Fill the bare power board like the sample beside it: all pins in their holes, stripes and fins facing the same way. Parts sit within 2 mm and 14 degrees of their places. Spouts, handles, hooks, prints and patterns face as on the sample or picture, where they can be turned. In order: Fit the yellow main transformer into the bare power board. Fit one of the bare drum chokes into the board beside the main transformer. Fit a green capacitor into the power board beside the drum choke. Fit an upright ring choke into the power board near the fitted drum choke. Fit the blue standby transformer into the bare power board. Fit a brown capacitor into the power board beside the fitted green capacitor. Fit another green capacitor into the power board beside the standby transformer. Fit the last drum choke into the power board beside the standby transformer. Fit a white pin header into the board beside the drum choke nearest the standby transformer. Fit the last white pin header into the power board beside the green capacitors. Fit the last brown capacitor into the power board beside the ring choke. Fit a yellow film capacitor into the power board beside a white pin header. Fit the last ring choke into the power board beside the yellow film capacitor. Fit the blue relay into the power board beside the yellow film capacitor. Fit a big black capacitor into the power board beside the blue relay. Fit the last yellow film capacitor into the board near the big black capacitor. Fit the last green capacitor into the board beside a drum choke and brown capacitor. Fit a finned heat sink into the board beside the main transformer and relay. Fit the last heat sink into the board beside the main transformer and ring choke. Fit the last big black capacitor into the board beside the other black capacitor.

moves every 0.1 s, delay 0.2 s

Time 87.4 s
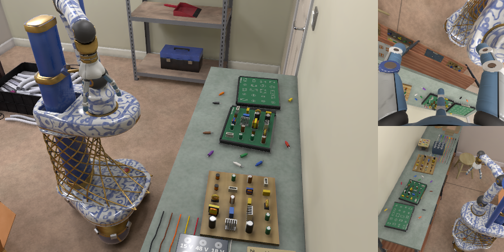C537 R416666521500600499526501597142t500418647i571541647m429541647e379603594

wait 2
Re500497500
R500501500e500493500
Re500489500
Re501486500
Re501484499
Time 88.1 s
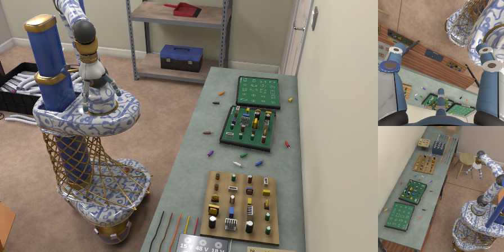C537 R416666521500600499526501597142t500418647i571541647m429541647e379602594

Re501482499
Re502480499
Re503478498
Re504477498
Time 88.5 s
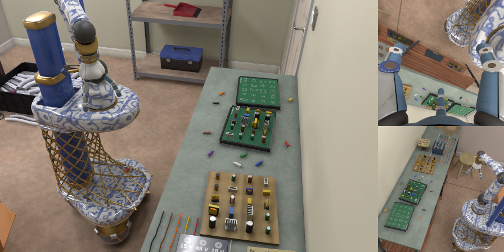C537 R416666521500600499526500597142t500418647i571541647m429541647e380595594

Re504477498
Re505478497
Re505478497
Re506479497
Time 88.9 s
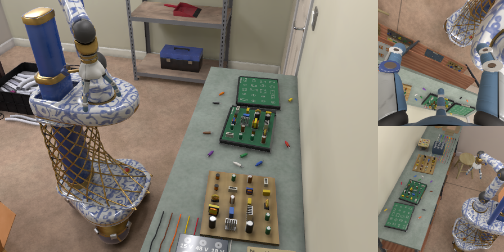C537 R416666521500600500526500597142t500418647i571541647m429541647e381586593

R500499500e506482497
Re505484497
Re504487498
R500499500
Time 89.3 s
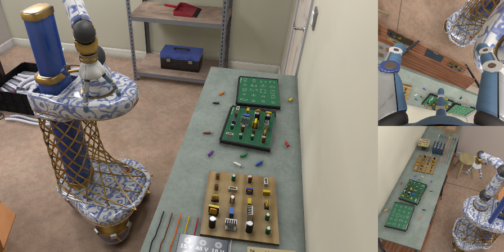C537 R416666521500600499526500597142t500418647i571541647m429541647e384577592

Re502494499
hold
R501499500
hold
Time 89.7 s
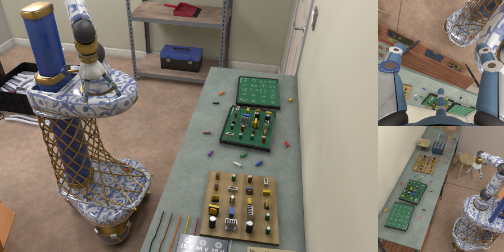C537 R416666521500600499526501597142t500418647i571541647m429541647e385573591

hold
hold
B502500500
B507500501
B515500501
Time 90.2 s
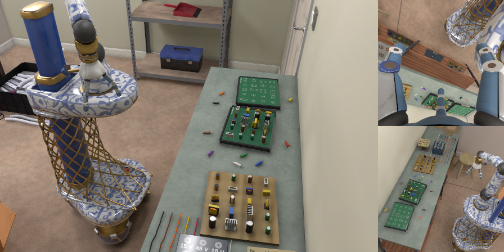C537 R416666521500600499526501597142t500418647i571541647m429541647e386573591

B523501502
B531501502
B537501503
B542501504
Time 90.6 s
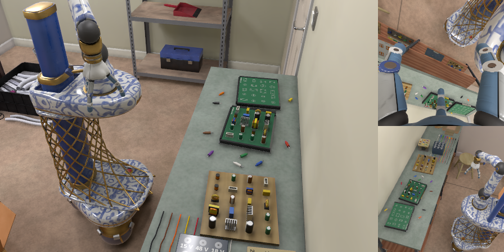C537 R421666520500600499525501597142t500418647i571541647m429541647e391573589

B546501504
B549501504
B550501504
B550501505
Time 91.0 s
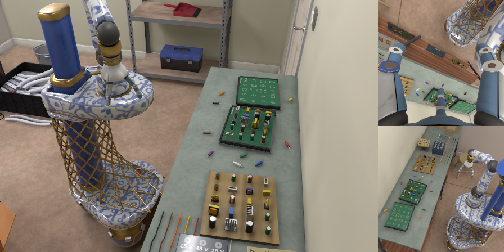C537 R439666516500600499524501597142t500418647i571541647m429541647e408573585

B549501504
B547501504
B542501503
B537501503
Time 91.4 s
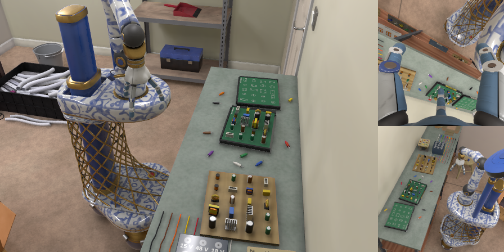C537 R460666512500600499523501597142t500418647i571541647m429541647e428573581

B531501503
B523500502
B515500501
B507500501
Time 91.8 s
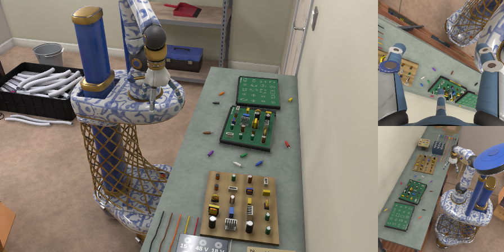C537 R476666509500600499522501597142t500418647i571541647m429541647e444573577

hold
hold
hold
R500500500
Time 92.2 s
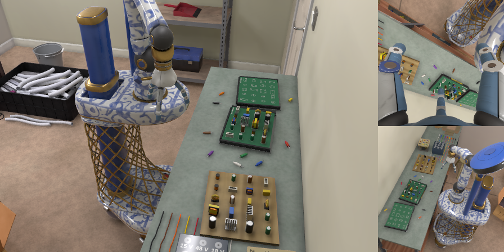C537 R481666508500600499522501598142t500418647i571541647m429541647e448573576

hold
hold
hold
R509502506500503500500
R518505512500506500500
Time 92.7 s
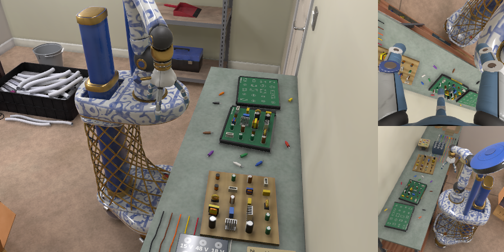C537 R480666508500600499522501598142t500418647i571541647m429541647e447573577

R528508519500507500500
R535509523500507500500
R538510526500507500500
R539510526500508500500
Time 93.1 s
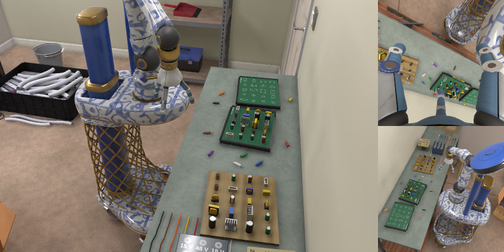C537 R487668513500600499528501596142t500418647i571541647m429541647e448573577

R539510526501508499500
R539510526501507499500
R540510526500507499500
R540510526500507499500
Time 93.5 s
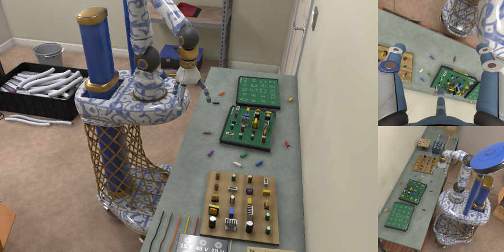C537 R503672523499600499539501592142t500418647i571541647m429541647e453572576

R539510526501507499500
R539510526501507500500
R540510526500508499500
R540511526500508499500
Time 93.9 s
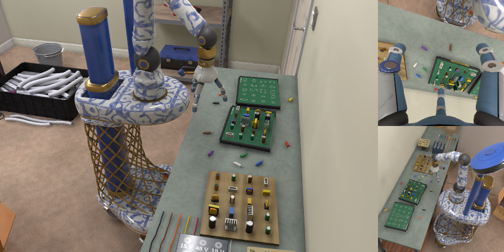C537 R520677534500600499548501588142t500418647i571541647m429541647e462572575

R539510526500507499500
R539510525500507499500
R536509523501507499500
R532508521501507499500
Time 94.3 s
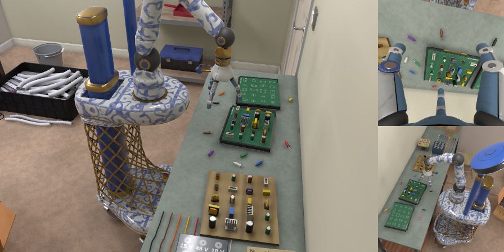C537 R536681545499600499557501582142t500418647i571541647m429541647e475574575

R525507516500507499500
R518505512500507499500
R511502507500507500500
R507501504500507500500
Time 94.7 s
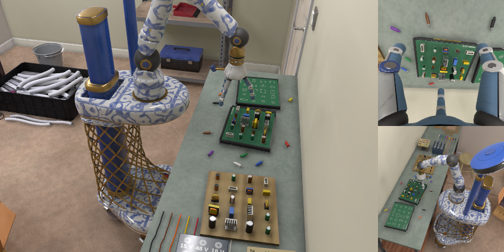C537 R550685554500600500566501575142t500418647i571541647m429541647e486577576

hold
R501500500
R500500500
hold
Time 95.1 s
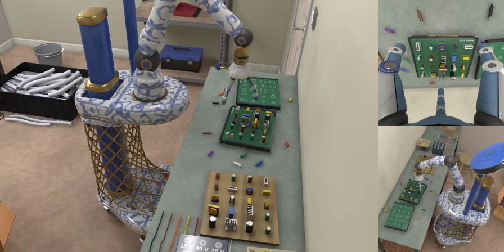C537 R553686556500600499572501569142t500418647i571541647m429541647e489578577

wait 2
R502501510
R505501522500499500500
R509502534500498500500
R511502542
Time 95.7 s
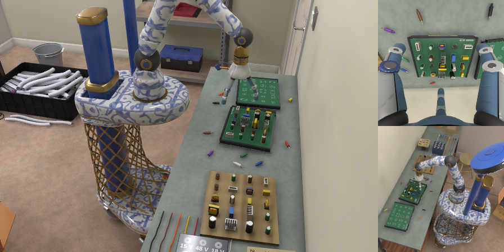C537 R553686558500600500572500569142t500418647i571541647m429541647e489578577

R512503549501498500500
R513503552
R514503554500498500500
R514504554500498500500
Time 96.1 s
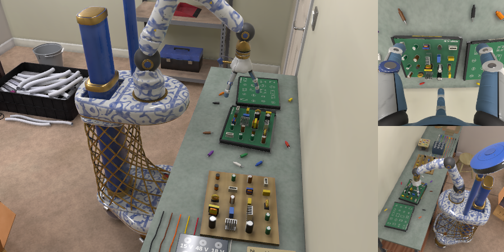C537 R558687575500600500570500571142t500418647i571541647m429541647e491579582

R514504554501498499500e512508521
R514503553501498499500
R513503553
R513503551500498500500
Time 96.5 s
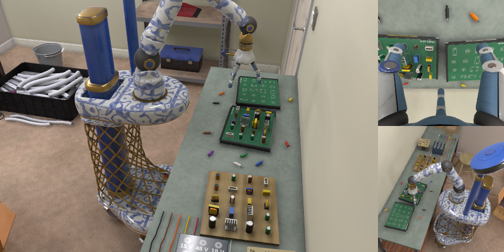C537 R564688597500600500569501573142t500418647i571541647m429541647e496582589

R512503545
R510502538501498499500
R507502529501498499500
R505501522501498499500
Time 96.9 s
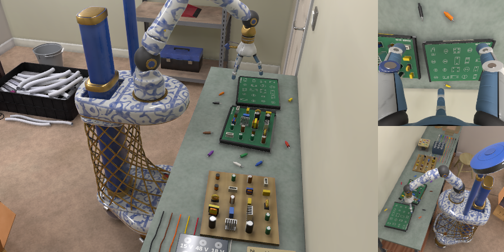C537 R568690616499600499567501574142t500418647i571541647m429541647e502587598

R503501514501498500500
R502500507
R501500503500499500500
hold
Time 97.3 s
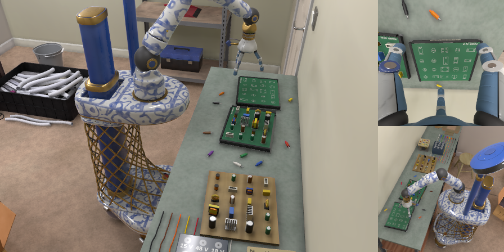C537 R571690628500600500565500576142t500418647i571541647m429541647e504589602

hold
hold
hold
R498500490
R495500478
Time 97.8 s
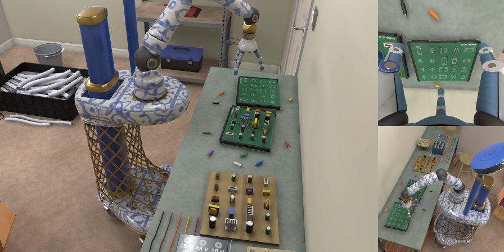C537 R572690629500600500564500577142t500418647i571541647m429541647e505590603

R492499465
R490499457
R488500451
R487500449
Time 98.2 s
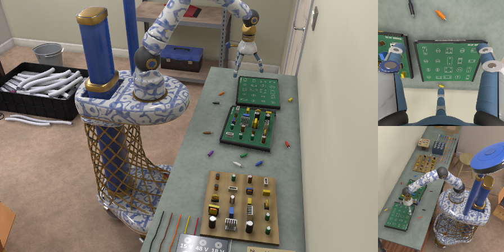C537 R570691621500600500564500577142t500418647i571541647m429541647e503587599

R487500448
R487500447500499500500
R487500448
R487500447
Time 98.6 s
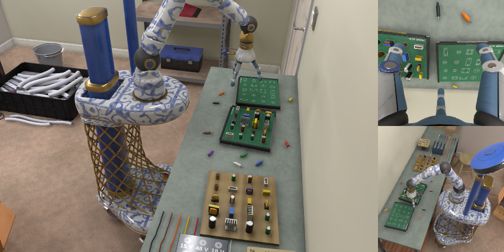C537 R565691600500600500564499577142t500418647i571541647m429541647e498582590

R487500447
R488500448e495497488
R488500448
R488500448
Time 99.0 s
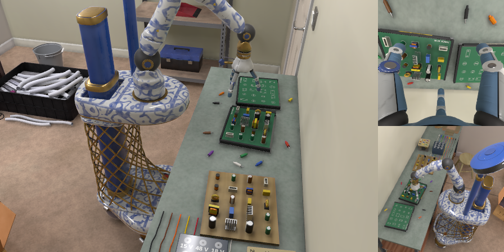C537 R559691578501600501563499577142t500418647i571541647m429541647e493580582

R487500447
R487500448
R487500447
R488500447
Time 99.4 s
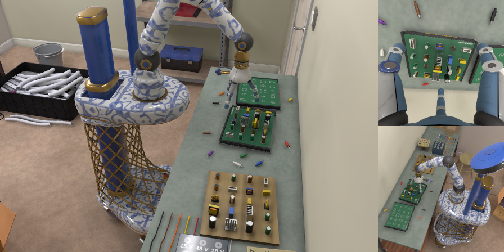C537 R554691556501600501563499577142t500418647i571541647m429541647e492579576

R487500447
R487500448
R487500447500500500500
R488500448
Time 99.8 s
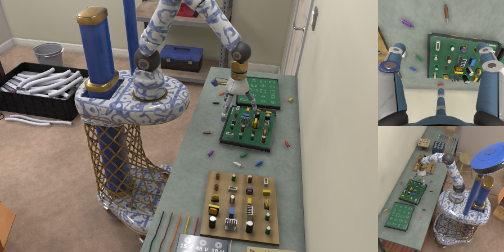C537 R549691534500600501563499577142t500418647i571541647m429541647e493580568

R488501448
R488500448
R487500447499499500500
R487500447e508514476
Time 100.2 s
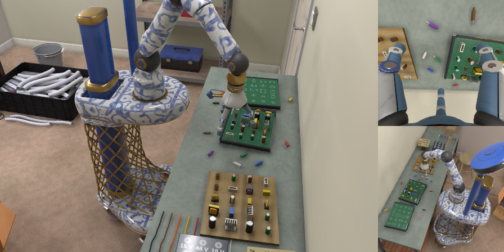C537 R543691512500600501563499578142t500418647i571541647m429541647e495583559

R487500448
R488500448
R488500447
R488501447
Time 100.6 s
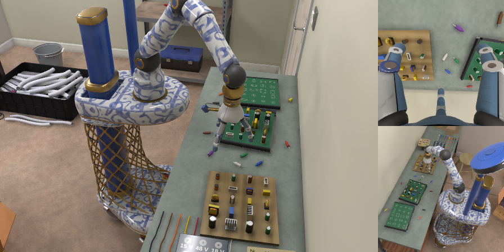C537 R538691490500600501562499578142t500418647i571541647m429541647e498589548

R487500447
R487500449
R489500454
R491501461
